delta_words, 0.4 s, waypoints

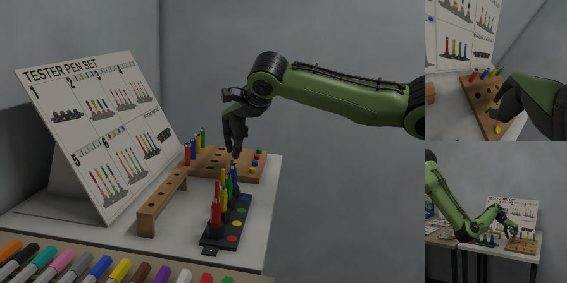R 53 291 824, -2 100 6, -34 -6 94, 8, tips 15 30 125, 15 63 125, 6 43 74, -10 40 66. Camera 1208, 1 31 95, 100 -3 0

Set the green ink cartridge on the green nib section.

R right 1 down 28 away 2 tipnear 1 ccw 2 open 1t500500500i500500500m500500500r500500500
